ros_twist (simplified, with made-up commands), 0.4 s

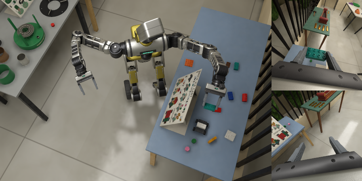R 334 -436 309, 79 22 -57, 26 -97 0, 82. L 649 255 479, 71 -40 -58, -49 -87 0, 62. Base. Camera 1132 -199 1914, -42 3 -91, 18 98 -4

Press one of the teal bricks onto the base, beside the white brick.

right_twist: {linear: {x: 0.000, y: 0.000, z: 0.000}, angular: {x: 0.00, y: 0.00, z: 0.00}}
right_gripper: {position: 0.082}
left_twist: {linear: {x: -0.045, y: 0.061, z: -0.182}, angular: {x: 0.00, y: 0.02, z: -0.03}}
left_gripper: {position: 0.052}
cmd_vel: {linear: {x: 0.000, y: 0.000}, angular: {z: 0.000}}
